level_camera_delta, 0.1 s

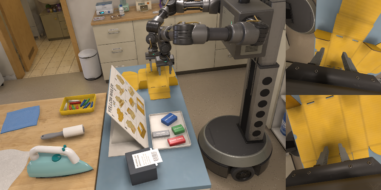R -8 843 1547, -2 95 -32, -100 -3 -2, 32. L 58 798 1407, -3 98 18, -100 -1 -8, 56. Base. Camera 882, -6 56 83, 99 11 0

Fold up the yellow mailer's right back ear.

R483495525511504504468 L464518508520505500526 B500500500
